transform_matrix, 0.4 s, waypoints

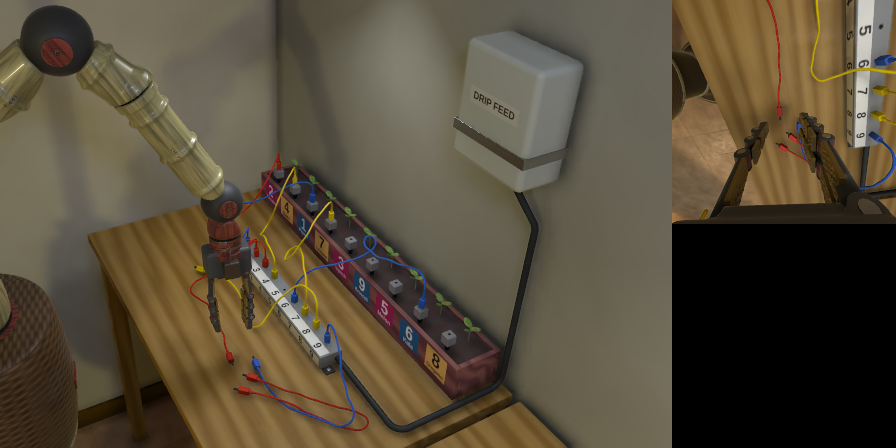R 533 -43 108, 0 -10 -99, 100 5 0, 51. Base. Camera 345 -1210 1141, 28 78 -56, 95 -31 3
matrix: -0.053 0.999 0.001 0.533 0.993 0.053 -0.103 -0.043 -0.102 -0.004 -0.995 0.108; gripper: 0.051
base: 0.000 0.000 0.000

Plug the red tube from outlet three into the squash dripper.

matrix: -0.074 0.997 0.010 0.524 0.988 0.075 -0.132 -0.041 -0.132 0.000 -0.991 0.095
